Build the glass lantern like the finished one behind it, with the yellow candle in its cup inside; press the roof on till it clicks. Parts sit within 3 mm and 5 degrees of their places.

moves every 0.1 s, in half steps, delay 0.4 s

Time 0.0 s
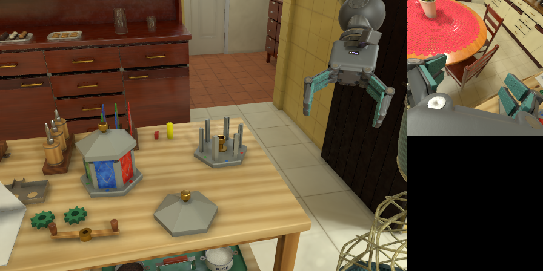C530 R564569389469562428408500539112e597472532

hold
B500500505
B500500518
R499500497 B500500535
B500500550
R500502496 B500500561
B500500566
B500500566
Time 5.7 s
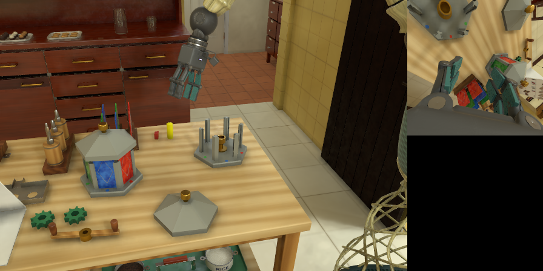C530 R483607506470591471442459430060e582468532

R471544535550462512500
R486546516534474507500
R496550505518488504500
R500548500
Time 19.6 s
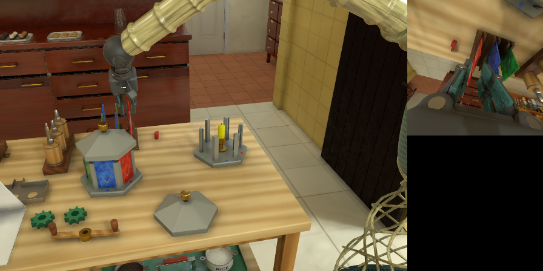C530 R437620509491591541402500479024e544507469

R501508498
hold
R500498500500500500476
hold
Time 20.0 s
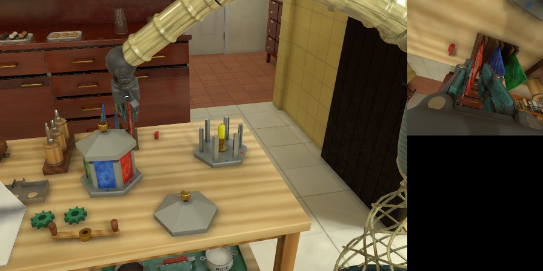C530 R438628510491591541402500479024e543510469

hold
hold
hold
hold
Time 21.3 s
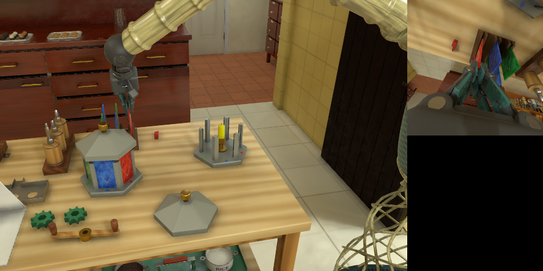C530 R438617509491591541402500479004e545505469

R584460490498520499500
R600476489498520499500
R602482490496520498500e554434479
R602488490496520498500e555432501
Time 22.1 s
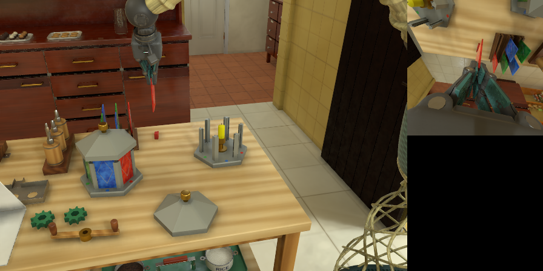C530 R463593506499592539400499500004e562480462

R600496489498520499500
R584506490496520498500e537470495
R561516491496520498500e519480522
R532524497498514499500e502494525
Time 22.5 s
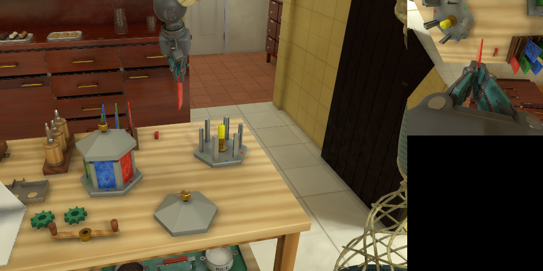C530 R485590504505593537401499516004e575466463

R511524501498508499500
R501514498
hold
hold
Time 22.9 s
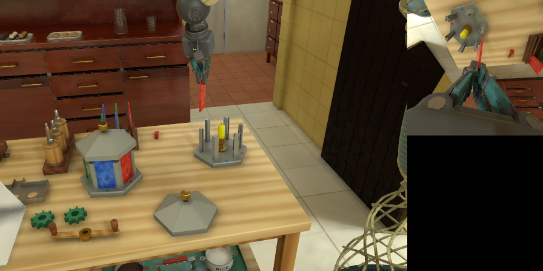C530 R501592502510594534404500529004e583459463

hold
hold
hold
hold
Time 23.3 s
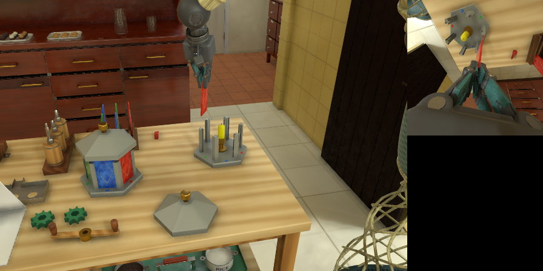C530 R501594502511594533405500531004e582460465

R502506505496500500500
R502514510492500503500
R504528511489500504500
R503536508492500503500
R500534504
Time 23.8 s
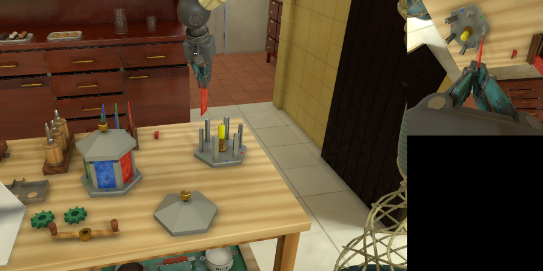C530 R501594502511594533405500531004e582460465

R500526500
R501516498
R502512501
R501510503
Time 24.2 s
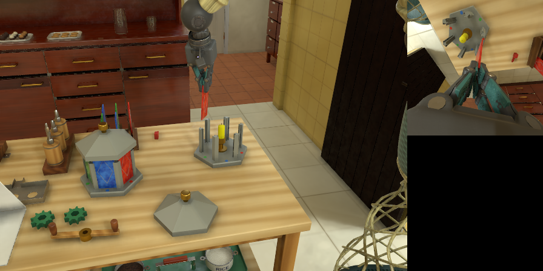C530 R502599504509596528405500531004e580460471

R503508503
R503508503
R501508503
R498510495508500497500
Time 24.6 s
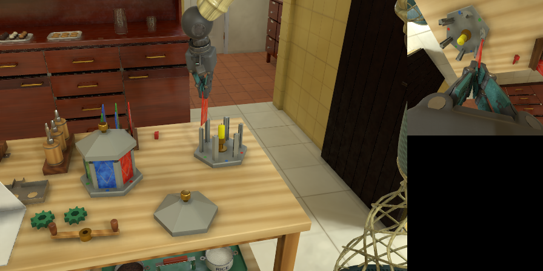C530 R502604504509596527405500531004e578462471

R495510487516500494500
R497506488
R500502496
hold
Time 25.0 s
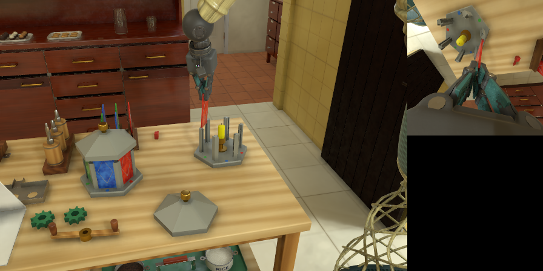C530 R502606504508596526405500531004e577463472

hold
R500506496505500498500
R498514490511500496500e486520469
R496530489511500496500e476528480
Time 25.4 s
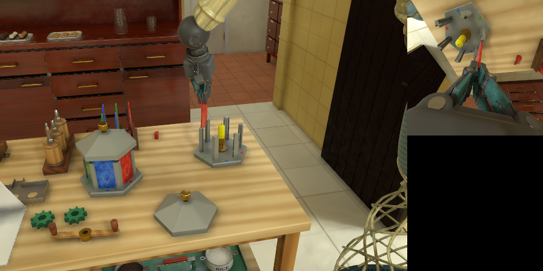C530 R501608502511594533405500531004e575467464

R497544492508500497500e470530499
R497558497e466534502
R498560499e467536500
R501550498e473532496
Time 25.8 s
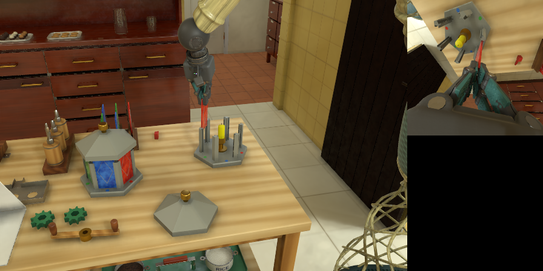C530 R501609501512593535405500531004e574468461

R501536498e482524496
R500524500e486516498
R502518501e489512499
R500508500e496506500
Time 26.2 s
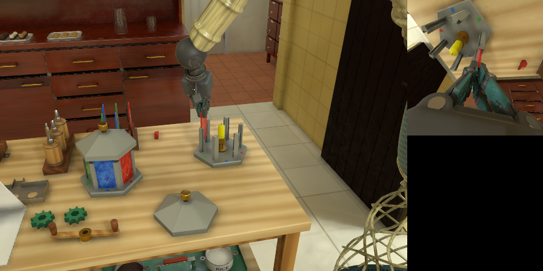C530 R501621501514591539405501532004e567475461

Re497504501
hold
hold
R502506501500500500518
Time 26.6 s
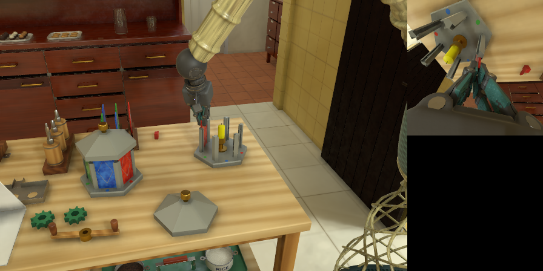C530 R500627501514591539405501532004e564479460

hold
hold
hold
hold
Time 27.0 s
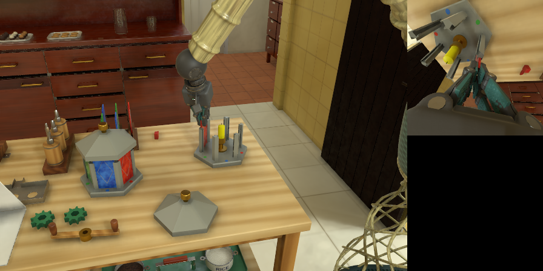C530 R500627500514591539405501532003e563479460

hold
hold
R500486500
R500470500500498500500
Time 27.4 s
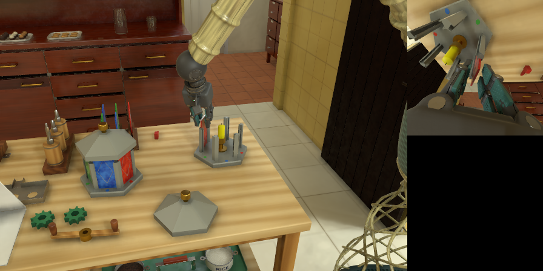C530 R501628501514591539405501532024e563480460

R496446498500496500500
R489428499500492500500e534458516
R462424502500486500500
R435438503500482500500
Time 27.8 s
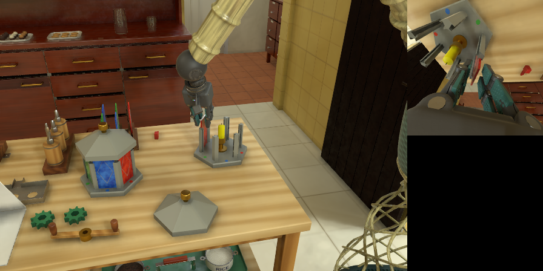C530 R501627501514591539405501532024e564479460

R412466504501482498500
R402490503501484498500e461534526
R396504505500484500500e453546529
R396508507499484502500e451552526
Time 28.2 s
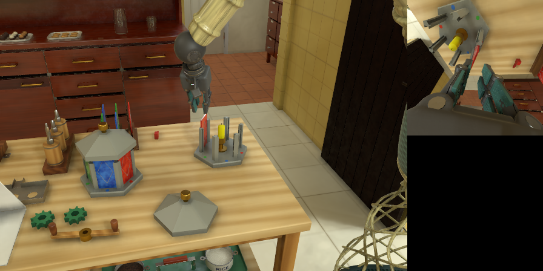C530 R497613501511591540403500525024e570472462

R396508505501484503500e451556521
R397508503502484501500e452560522
R397512503502484501500e452566522
R396512505501484503500
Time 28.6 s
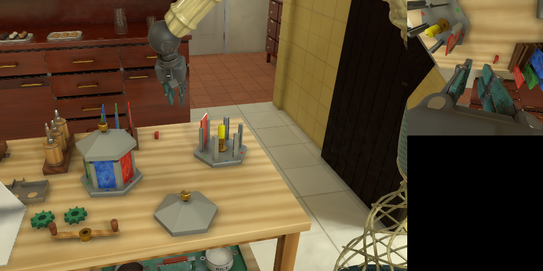C530 R479608501507591541401501514024e563478468

R396510505501484503500
R397508503499484502500
R395512502499486502500
R397516503501486503500
